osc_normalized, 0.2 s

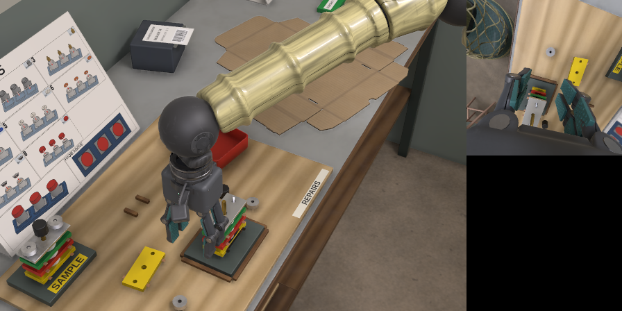R 625 146 939, 0 1 -100, 94 33 1, 58. Camera 46 577 1774, 55 -49 -68, -67 -74 -1

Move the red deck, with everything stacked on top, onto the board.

[0.088, -0.260, 0.050, 0.000, 0.000, 0.000, -0.03]
